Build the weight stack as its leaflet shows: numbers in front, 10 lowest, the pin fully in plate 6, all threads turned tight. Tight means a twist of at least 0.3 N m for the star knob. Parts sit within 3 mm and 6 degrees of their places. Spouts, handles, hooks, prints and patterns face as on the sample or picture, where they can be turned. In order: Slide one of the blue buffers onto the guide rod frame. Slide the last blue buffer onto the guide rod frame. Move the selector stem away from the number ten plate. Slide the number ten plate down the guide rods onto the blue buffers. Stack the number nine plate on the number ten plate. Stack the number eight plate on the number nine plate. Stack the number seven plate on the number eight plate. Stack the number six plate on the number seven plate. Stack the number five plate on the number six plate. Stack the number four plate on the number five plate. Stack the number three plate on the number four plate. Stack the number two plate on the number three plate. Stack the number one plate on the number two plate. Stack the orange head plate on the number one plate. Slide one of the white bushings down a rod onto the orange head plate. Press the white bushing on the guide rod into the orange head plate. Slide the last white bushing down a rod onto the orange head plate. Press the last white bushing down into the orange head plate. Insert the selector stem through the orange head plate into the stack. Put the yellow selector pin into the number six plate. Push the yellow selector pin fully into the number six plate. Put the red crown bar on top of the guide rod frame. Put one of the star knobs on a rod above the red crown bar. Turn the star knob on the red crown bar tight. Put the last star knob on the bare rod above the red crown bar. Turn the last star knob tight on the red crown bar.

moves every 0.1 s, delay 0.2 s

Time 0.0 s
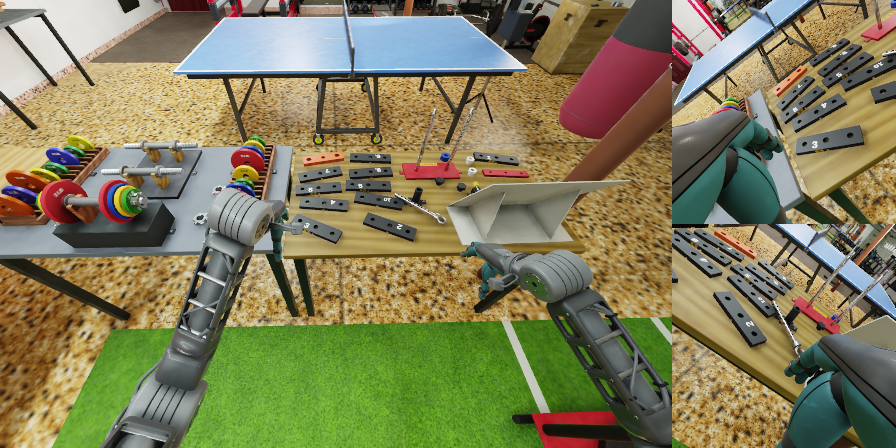C551 R590645325500600500499500600096t515488623i521606624m504606625r487607622e623620220 L467620339500600500502500400096t515512623i521394624m504394625r487393622e429628256 E499552

hold
R500493500 L494498497501500500500e491500498
R500482500 L485494493503500500500e478499495
R500468500 L473489488506500500500e468501490
R500457500 L464486484508500500500
R500449500 L459484480509500500500
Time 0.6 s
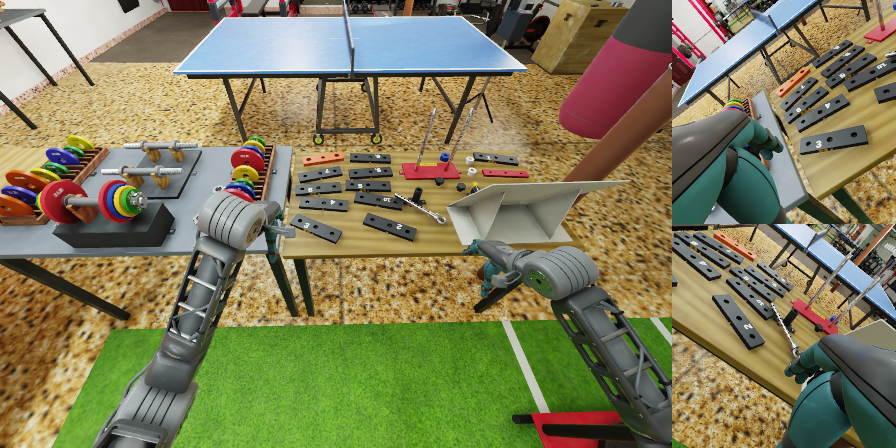C551 R590640325500600500499500600096t515488623i521606624m504606625r487607622e624619221 L463618337500600503502503400096t515512623i521394624m504394625r487393622e425629255 E499552

R500446500 L456483479509500500500
R500445500 L455482479509500500500
R499445500 L454482478509500500500
R500447500 L454482478509500500500
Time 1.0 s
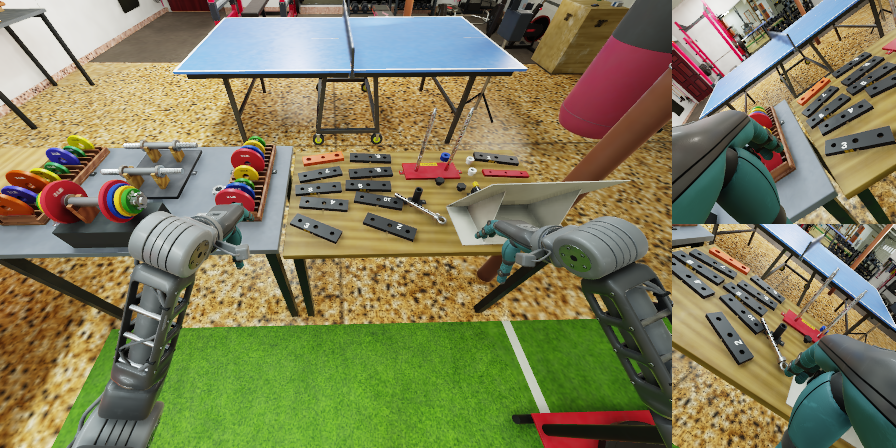C551 R590619325500600500499500600096t515488623i521606624m504606625r487607622e625614228 L446611330500599516501516401096t515512623i521394624m504394625r487393622e411631247 E499552

R500450500 L454483478509500500500
R500458500 L456483479509500500500
R500467500 L458484480509500501500
R500481500 L465487484508500501500
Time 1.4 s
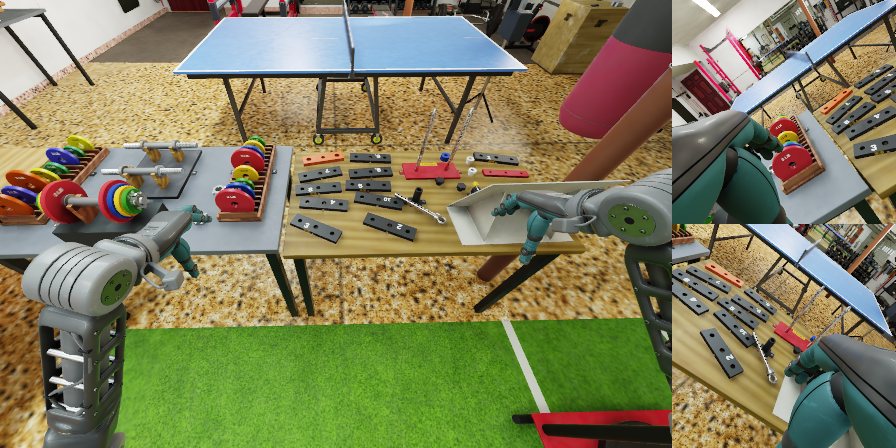C551 R590598325500600500499500600096t515488623i521606624m504606625r487607622e626606238 L428604322500596529501529404096t515512623i521394624m504394625r487393622e401633234 E499552

R500492500 L473491488506499500500
L484495493
L493498497501500500500
hold
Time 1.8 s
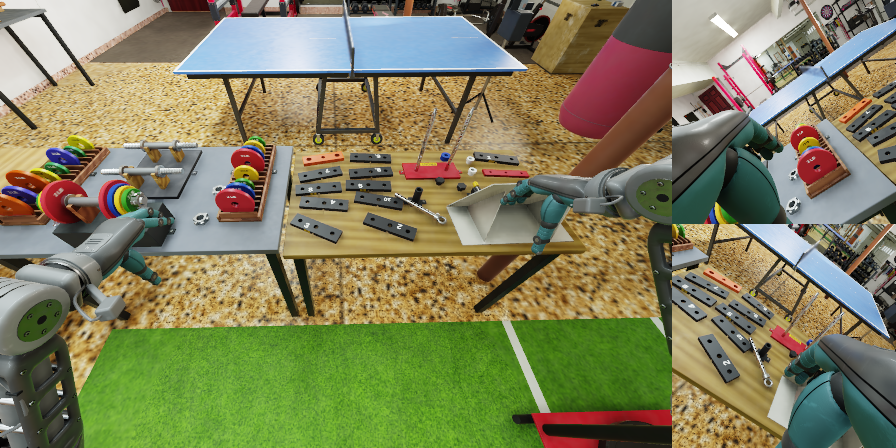C551 R590591325500600500499500600096t515488623i521606624m504606625r487607622e625602243 L414598316500592539501539408096t515512623i521394624m504394625r487393622e396635223 E499552

R500500500
hold
B502500500
B508500499
B517500497
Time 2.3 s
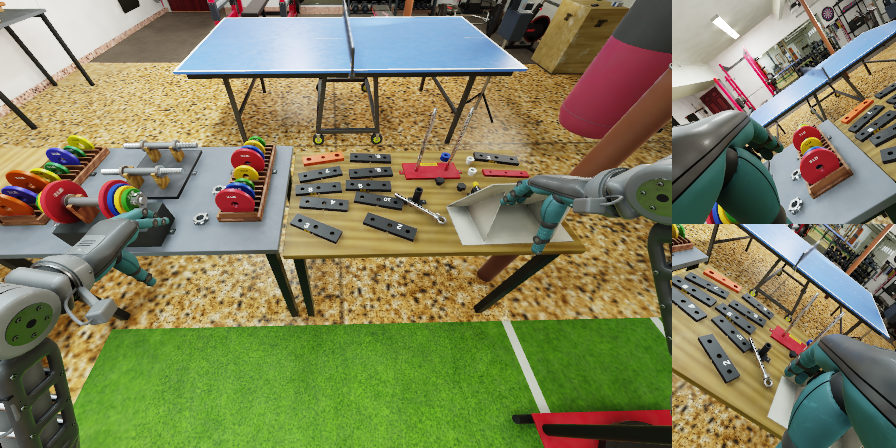C551 R590591325500600500499500600096t515488623i521606624m504606625r487607622e625602243 L414598316500592539501539408096t515512623i521394624m504394625r487393622e395635222 E499552

B527500496
B536500495
B544500494
L500499501 B551501492
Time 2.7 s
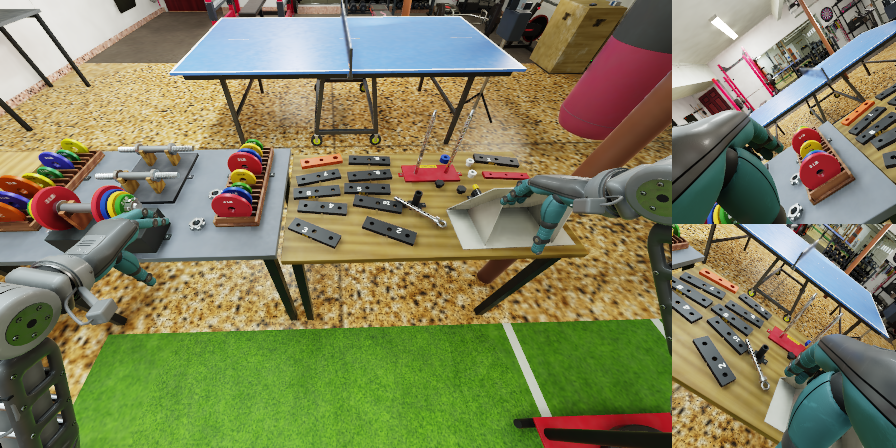C551 R590591325500600500499500600096t515488623i521606624m504606625r487607622e625602241 L414598315500592539501539408096t515512623i521394624m504394625r487393622e395635221 E499552

B558501491
B563501490
B568502490
B571503490
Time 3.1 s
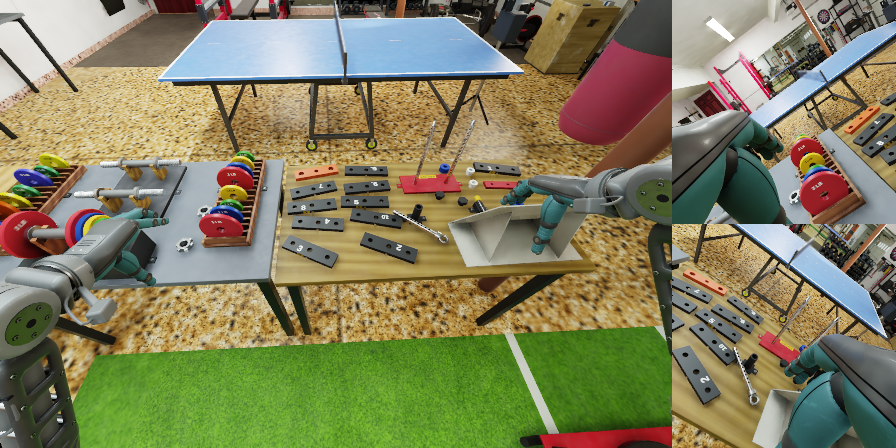C551 R590591325500600500499500600096t515488623i521606624m504606625r487607622e625602240 L414598315500592539501539408096t515512623i521394624m504394625r487393622e395635219 E499552

B573503489
B574504489
B575504489
B574505489
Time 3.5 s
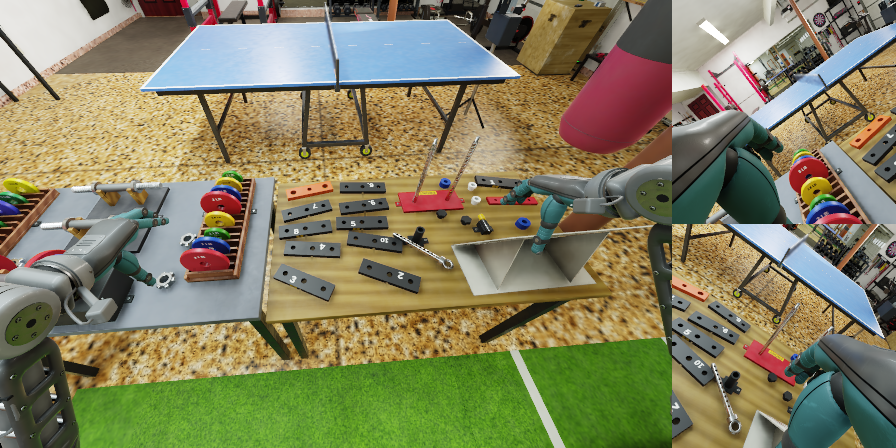C551 R590591325500600500499500600096t515488623i521606624m504606625r487607622e625602239 L414598316500592539501539408096t515512623i521394624m504394625r487393622e395635218 E499552

B572505489
B568506490
B563506491
B558506492
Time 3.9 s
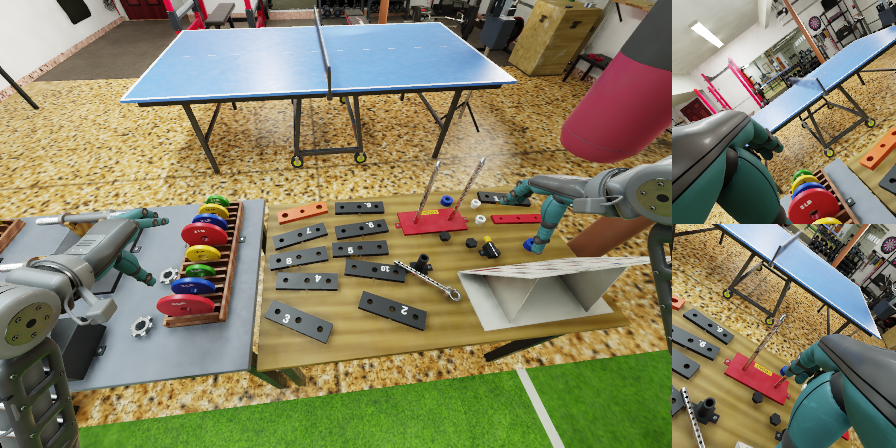C551 R590591325500600500499500600096t515488623i521606624m504606625r487607622e625602239 L414598316500592539501539408096t515512623i521394624m504394625r487393622e395635218 E499552

B552505492
B544504493
B536504494
B528504496
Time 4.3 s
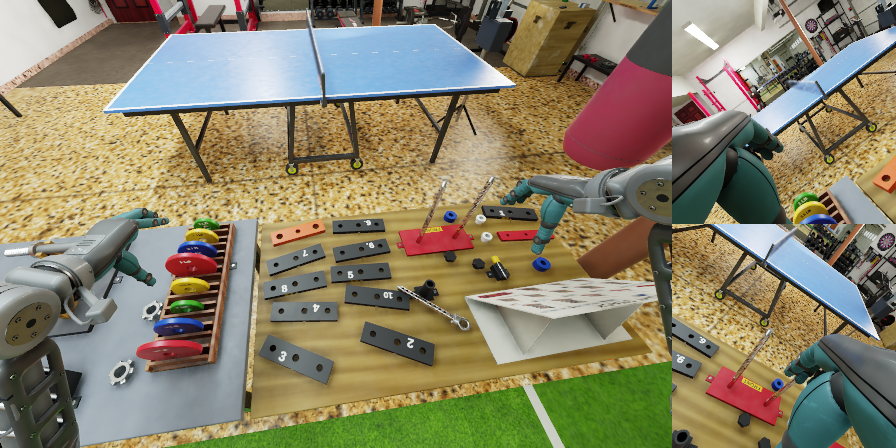C551 R590591325500600500499500600096t515488623i521606624m504606625r487607622e625602242 L414598316500592539501539408096t515512623i521394624m504394625r487393622e395635222 E499552

B519503497
B510501499
hold
B501500500
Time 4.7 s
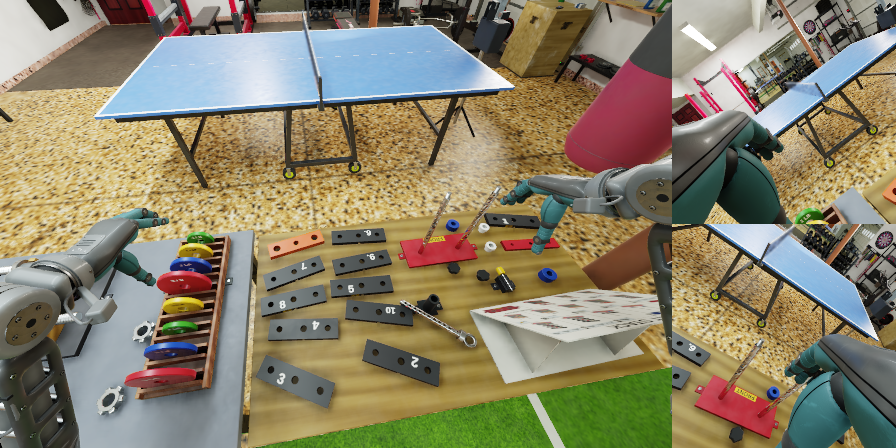C551 R590591325500600500499500600096t515488623i521606624m504606625r487607622e625602242 L414598316500592539501539408096t515512623i521394624m504394625r487393622e395635222 E499552

B502500499
B503500499
B505501500
B506501500
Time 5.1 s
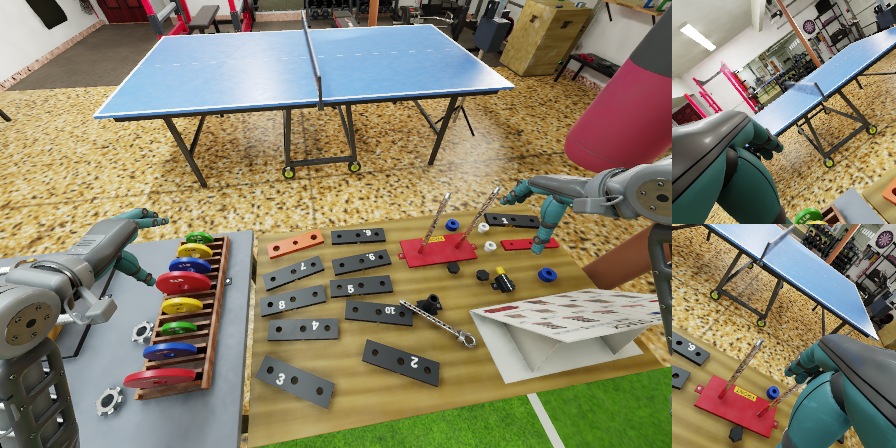C551 R590591325500600500499500600096t515488623i521606624m504606625r487607622e625602243 L414598316500592539501539408096t515512623i521394624m504394625r487393622e395635222 E499552

B507501499
B507501498
B508501499
B509501499
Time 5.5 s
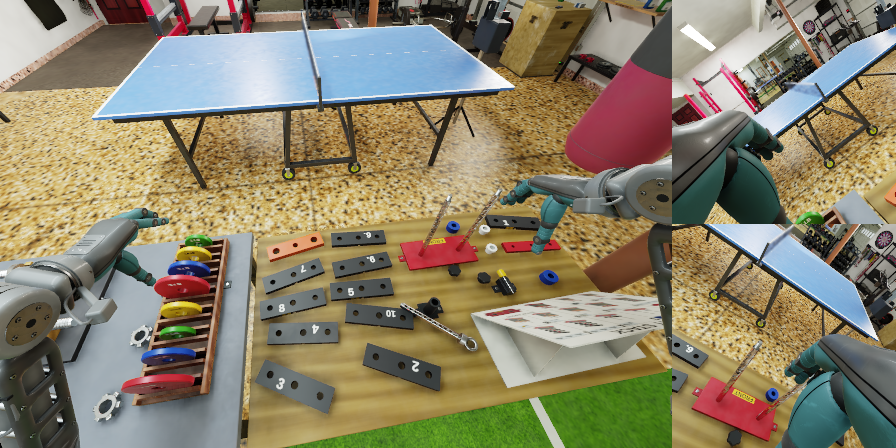C551 R590591325500600500499500600096t515488623i521606624m504606625r487607622e625602243 L414598316500592539501539408096t515512623i521394624m504394625r487393622e395635222 E499552

B510501499
B510501498
B510502498
B511502498
